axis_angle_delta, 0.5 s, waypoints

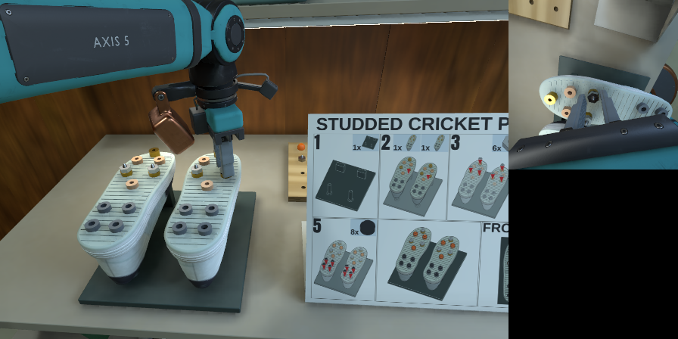R 413 -305 163, 0 0 -100, -99 -16 0, 26. Base. Camera -83 -265 478, 82 -15 -55, -21 -98 -5

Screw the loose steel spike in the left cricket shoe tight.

rotation: 0.00 0.00 -1.00 26.9; gripper: 1.5
base: 0.0 0.0 0.0
